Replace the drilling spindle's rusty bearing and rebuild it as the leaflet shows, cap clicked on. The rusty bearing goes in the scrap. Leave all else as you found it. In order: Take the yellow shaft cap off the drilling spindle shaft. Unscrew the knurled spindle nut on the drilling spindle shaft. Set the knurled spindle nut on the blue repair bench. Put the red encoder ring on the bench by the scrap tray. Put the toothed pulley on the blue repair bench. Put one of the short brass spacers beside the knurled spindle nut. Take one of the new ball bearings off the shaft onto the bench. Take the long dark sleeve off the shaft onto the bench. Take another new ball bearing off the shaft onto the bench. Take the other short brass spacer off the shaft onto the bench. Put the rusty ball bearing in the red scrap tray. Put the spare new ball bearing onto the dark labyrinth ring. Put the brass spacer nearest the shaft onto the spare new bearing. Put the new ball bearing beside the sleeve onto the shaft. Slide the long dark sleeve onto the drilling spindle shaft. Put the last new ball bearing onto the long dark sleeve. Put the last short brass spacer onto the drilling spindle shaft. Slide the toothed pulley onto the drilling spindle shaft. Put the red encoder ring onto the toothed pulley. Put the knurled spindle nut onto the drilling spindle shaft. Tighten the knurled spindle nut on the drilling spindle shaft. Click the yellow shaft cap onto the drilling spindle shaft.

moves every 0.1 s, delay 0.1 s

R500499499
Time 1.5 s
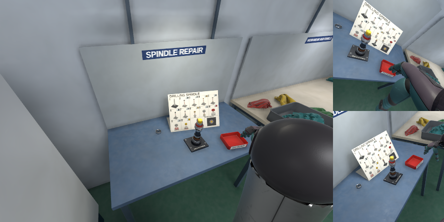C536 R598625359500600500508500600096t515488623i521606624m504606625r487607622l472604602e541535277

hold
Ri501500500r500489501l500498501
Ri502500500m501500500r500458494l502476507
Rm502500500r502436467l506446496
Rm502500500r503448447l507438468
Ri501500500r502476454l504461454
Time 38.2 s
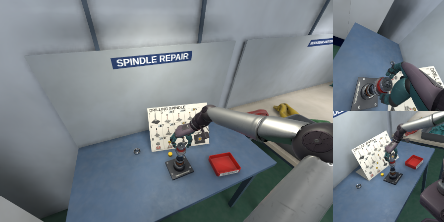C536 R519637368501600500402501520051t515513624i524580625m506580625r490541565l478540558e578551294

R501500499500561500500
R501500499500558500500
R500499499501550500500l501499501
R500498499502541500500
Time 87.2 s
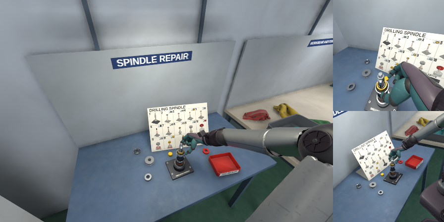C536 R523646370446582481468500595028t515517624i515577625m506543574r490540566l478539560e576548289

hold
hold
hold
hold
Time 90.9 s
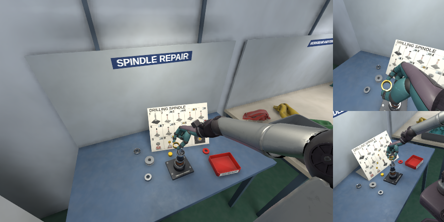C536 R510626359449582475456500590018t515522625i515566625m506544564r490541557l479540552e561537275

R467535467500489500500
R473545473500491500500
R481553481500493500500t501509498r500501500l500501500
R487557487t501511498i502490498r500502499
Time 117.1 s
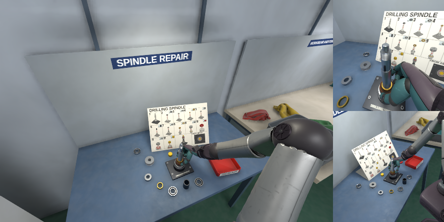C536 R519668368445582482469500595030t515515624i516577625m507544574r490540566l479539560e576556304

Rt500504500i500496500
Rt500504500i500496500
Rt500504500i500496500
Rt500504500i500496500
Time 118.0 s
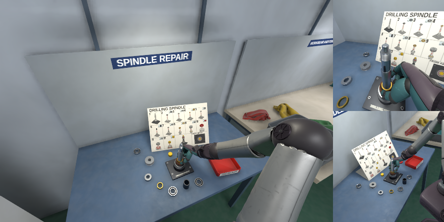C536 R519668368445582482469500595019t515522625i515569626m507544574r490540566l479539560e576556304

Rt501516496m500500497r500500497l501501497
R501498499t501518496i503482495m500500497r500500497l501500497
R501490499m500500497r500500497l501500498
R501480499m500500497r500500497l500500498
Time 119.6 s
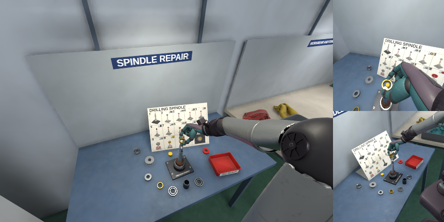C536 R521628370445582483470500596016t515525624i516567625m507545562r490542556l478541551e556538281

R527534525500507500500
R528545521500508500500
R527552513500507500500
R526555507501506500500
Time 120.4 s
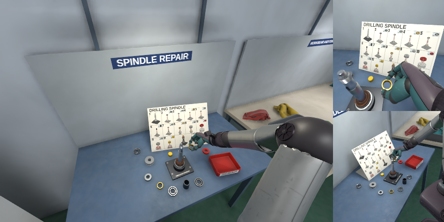C536 R538659381443582491484500599016t515525625i516567625m507545562r490543556l478541551e575553300

R517554497500503500500e531538518
R513548497e528536515
R508538498500502499500e522531511
R504526499e516523508
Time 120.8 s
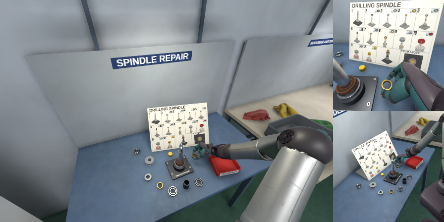C536 R544679381442581493488500599016t517524625i515567625m507545562r490543556l478541551e587567307

R501515499e508513504
Rt500518495e503506502
hold
hold
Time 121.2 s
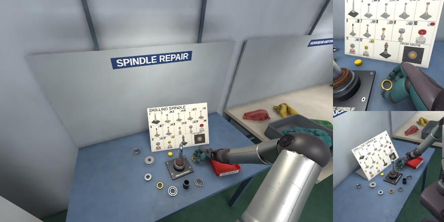C536 R545686381443582494490500599016t517524625i515567625m507545562r490543556l478541551e591573308

R499500499500499500500t500513497i502487497
Rt500504499i501496499
Rt500499500i500501500
R499499499500499500500t500497500i500503500
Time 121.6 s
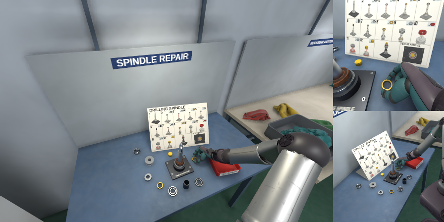C536 R545686381443582494489500599017t516524625i515567625m507545562r490543556l478541551e591573309

R498490498t500495500i499505500
R495478496500498500500t500485500i500517500m500499505r500498504l500500503
R484467490500493500500t499487500m500498507r500499504l500499503
R473462483500488500500t499492500i501510500m500498508r500498507l501498506
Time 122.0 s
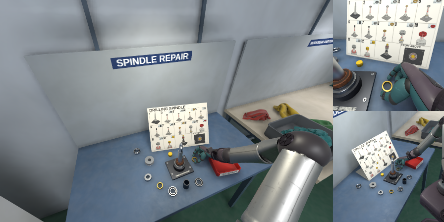C536 R545683380443582493488500599026t516518625i514574625m507545563r490543556l478541551e589570308

R461464478500485500500m499500506l500499504
R455469476500485500500m499501505r500500504l500500503
R454481478500490500500r500500502l500500502
R458493481500494500500m500500502r500500502
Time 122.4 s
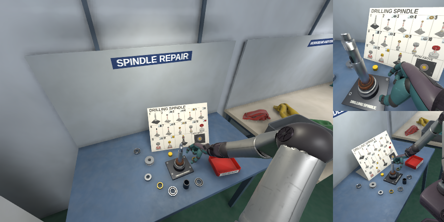C536 R533670373445582484472500596039t515509625i515584625m506543572r490541563l478540557e580559304

R468503487e495500504
R480508492r500500502l500500501e500505507
R490507496r500499501
hold
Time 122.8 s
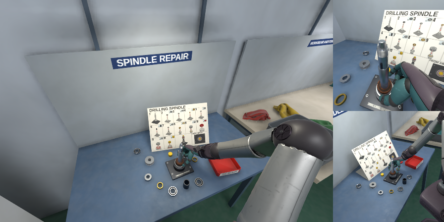C536 R521669369446582481467500595039t515510625i515584625m506544574r490541565l478540558e578558305

Rl501499501
hold
hold
R500500499500501500500t500504500i500495500
hold
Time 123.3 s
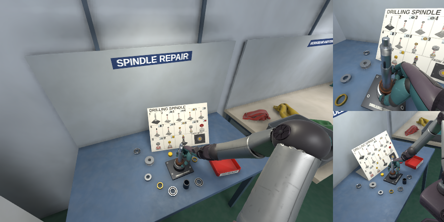C536 R520671368446582481467500595039t515510625i515584625m506544574r490540566l479539560e578559305

R500500498499501500500i500495500
Rt500503500i500495500
R500500499t500503500i500495500
Rt500503500i500495500
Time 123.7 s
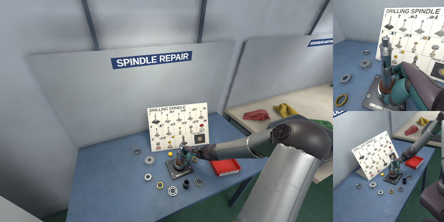C536 R520671368446582481468501595031t515514625i515577625m506544574r490540566l479539560e578559305

Rt500504500i500495500
Rt500504500i499500500
Rt500501500i500498500
Rt500507499i501492499m500500499r500501499l500500499
Rt501513498i502485497m500500497r500500497l500500497
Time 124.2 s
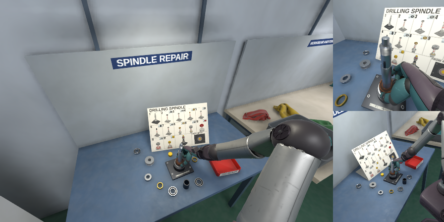C536 R519671368446582481468501595028t515516625i515575626m506543574r490540566l479539560e578559305

Rt501517497i502482496l501500497
Rm500500497r500500497
R500497499t501518497i502481496m500500497r500500497l501501497
R500489499m500500497r500500497
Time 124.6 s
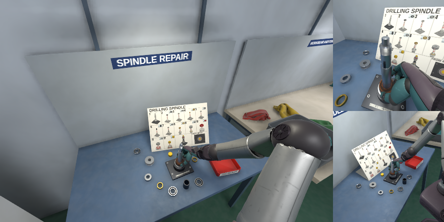C536 R519671368446582481468501595025t515518625i515573625m506544571r490540563l479539557e578559305

R500479499m500500497r500500497
R501466499m500500497r500500497l500500498
R501457499
R500451499t502518496m500500497r500501497l500500498
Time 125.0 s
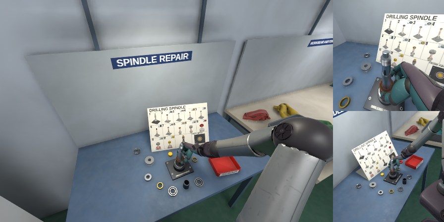C536 R519663368446582481468501595025t515518625i516573626m506544567r491540559l479540554e574554302

R500450499
R500450499
R500450499m500501498r499501499l500501499
R500450499500500501500
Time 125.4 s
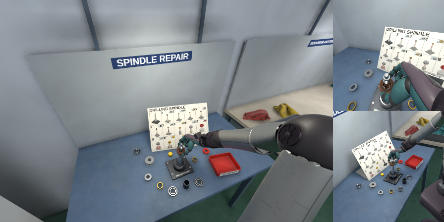C536 R520648368446582482469501595025t515518624i516573626m506544564r491541557l479540552e565544291

R502451499
R507458499500502500500r500502499l500501499
R513468499500505500500
R525484500500511500500
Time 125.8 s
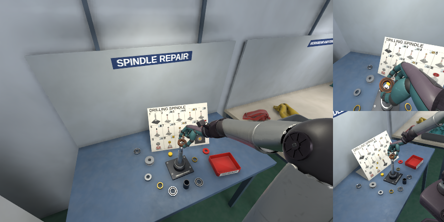C536 R521629368445582482470501595026t515518624i516573626m506545563r490542556l478541551e558538281

R536499501500516501500
R546514501500519500500
R551524501500521500500
R553532501500523500500
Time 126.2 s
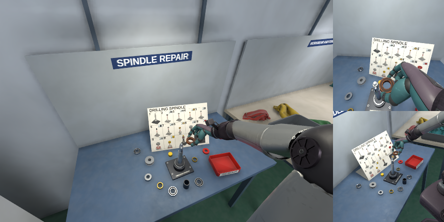C536 R534630369443582493489500599026t515518624i516573626m506545563r490543556l478542551e556536276

R553536501500523500500
R552538501500523500500
R552539501500523500500
R551540500500523499500
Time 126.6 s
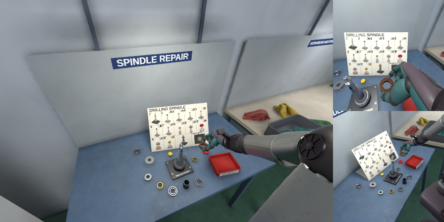C536 R552643371443581510518501598026t515518624i516573626m506545563r490543556l478542551e563538278

R551540501500523499500
R551540500500523499500
R549540501500522500500
R545538500500520499500
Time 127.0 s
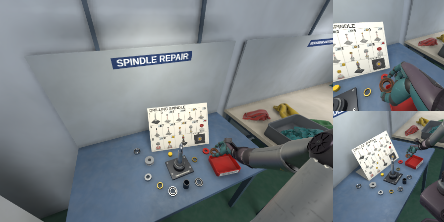C536 R571657372448581526545501589026t515518624i516573626m506545563r490543556l478542551e574544283

R538535501500517499500
R527529501500512499500t503518497
R516522500500508499500
R508513500
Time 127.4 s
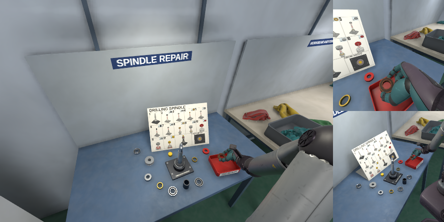C536 R584670373454582535561501579026t515518624i516573626m506545563r490543556l478542551e580551291

hold
R500500500
hold
hold
hold
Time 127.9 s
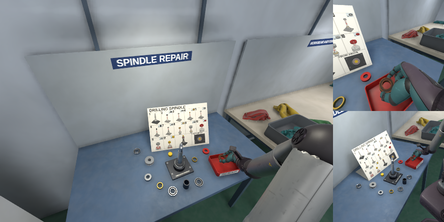C536 R585672373455582536563501578026t516518624i516573626m506545563r490543556l478542551e580553295

R499507499501500500500
R497516499
R497525500
R498528500
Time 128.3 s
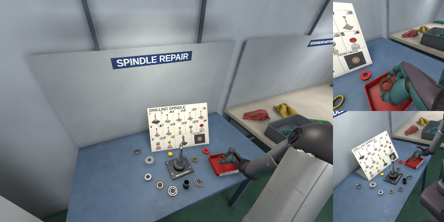C536 R585676373455582536563500578026t516518624i516573626m506545563r490543556l478542551e581554297

R500525499
R500519498
R500510499
R500504499
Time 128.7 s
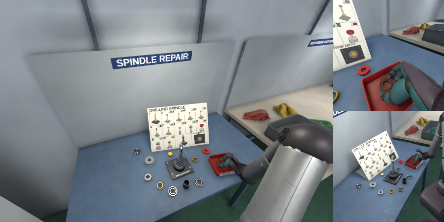C536 R584684373455582536563500578026t516518624i516573626m506545563r490543556l478542551e583561304

hold
hold
Rt500509499i500491498
R499500499500501500500t499500500i499500500
Rt500498500i500502500
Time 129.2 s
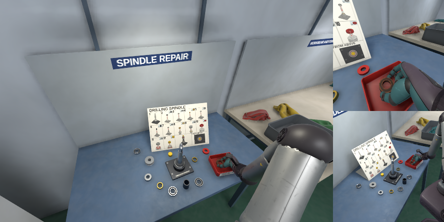C536 R585685373455582536563500578026t516517624i516573626m506545563r490543556l478542551e583562305

R499498499t500496500i501504500
R500488499t500491500i501512500m500499503r500499502l500499501e499492490
R500474500t499487500i500515500m500500506r500497503l501498505
R500457499t499492500i499510500m500500506r500498506l500499504
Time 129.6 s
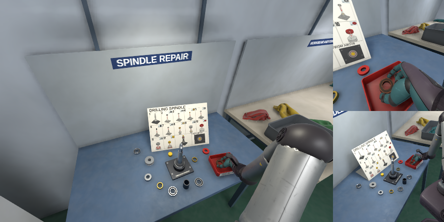C536 R584684373455582537563500577033t516513625i516578626m506544563r490543556l478541551e582561304

R499444499t499497500m500500506r500499504l501498504
R499437499m500500505l500499505e484464451
R500435499t500501500m500499505r500500502
R500436499r500500502
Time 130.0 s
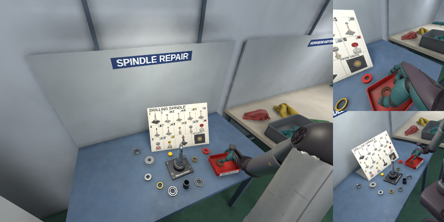C536 R584669373455582537564500577046t515505625i515588626m506544570r490541561l479539555e577549291

R501439500r500500502
R501439500r500500502e468478466
R500437499r500500502
R493436499r500500502
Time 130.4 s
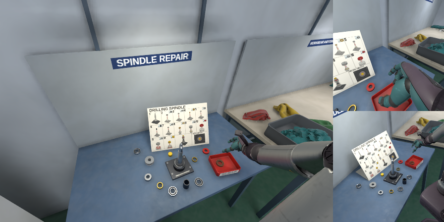C536 R585644374456582537564499577045t515505625i515588626m506543574r490541564l478539559e570540275

R484438500499501501500
R471448503499503501500
R457461506500505500500
R448477507500506500500
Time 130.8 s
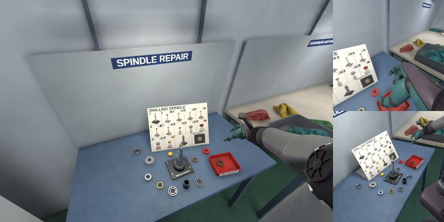C536 R581624374456582537564500577045t515505625i515588626m506543574r490540565l478539559e552534266

R447489507500506500500
R450496507500506501500
R455498507500505501500
R459499506500505500500
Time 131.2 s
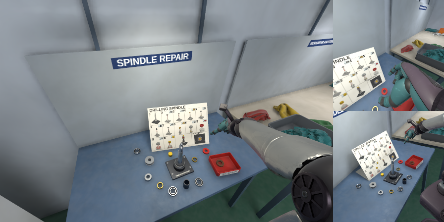C536 R562616377459582540570500572045t515505625i515588626m506543574r490541566l478539559e543533261

R462499505500504500500
R462499505501504500500
R460500506501505501500e492500504
R458500506500505500500
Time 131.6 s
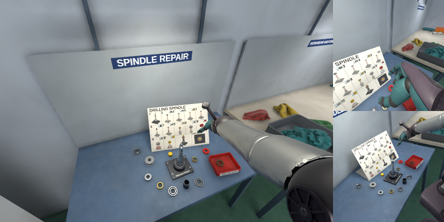C536 R547616379461582542573500568045t515505625i515588626m506543574r490541566l478539559e541533260

R451499508500506500500
R441498509501507500500
R438498510501508500500
R435499510501508500500
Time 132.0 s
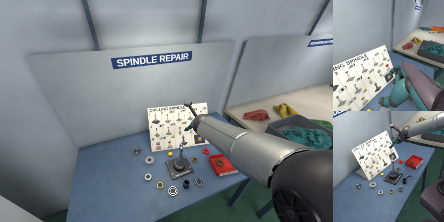C536 R530616382464582544578500563045t515505625i515588626m506543574r490541566l478539559e538533263

R434499510500507500500
R433500509500507501500
R434500509500507501500
R434500509500507500500
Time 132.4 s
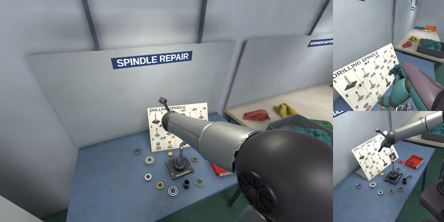C536 R507616386469582548583500555045t515505625i515588626m506543574r490541566l478539559e532534272

R434499509500507500500
R435499509501507500500
R435500509501507500500
R435500509500507500500
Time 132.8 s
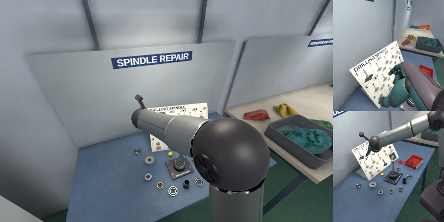C536 R486616390473582550588500548045t515505625i515588626m506543574r490541566l478539559e520539283

R437506509500507501500
R440515509500507501500
R451530507501506501500
R464544505501504500500
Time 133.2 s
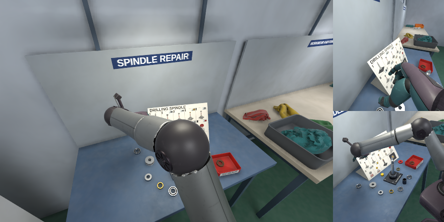C536 R460618394478582553592500539045t515505625i515588626m506543574r490541566l478539559e505549293

R480556502
R491562500
R499564499
R501565498e483526514
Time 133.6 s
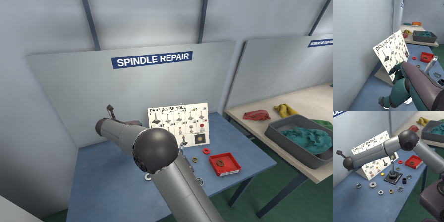C536 R450637396480582554594499535045t515505625i515588626m506543574r490541566l478539559e494561299

R501565498
R501565499
R501563499
R501558499
